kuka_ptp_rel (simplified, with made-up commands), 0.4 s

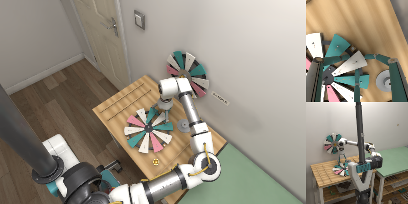R joints 101 29 -79 89 -93 98 -58, 598 -33 25, 2 3 -100, 46 -89 -2, 52, tips 0 -32 199, 28 17 199, -27 16 199. Torso joints 183. Camera 223 -313 867, 40 39 -83, 71 -71 1

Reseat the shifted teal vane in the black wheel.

PTP_REL {A1 0.56, A2 -0.18, A3 0.29, A4 -0.32, A5 0.48, A6 0.54, A7 -0.32}
GRIP(56.9)
SET_thumb({thumb_x 0.0, thumb_y -2.4, thumb_z 0.1})
SET_index({index_x 1.8, index_y 0.8, index_z 0.0})
SET_middle({middle_x -1.2, middle_y 0.4, middle_z 0.0})
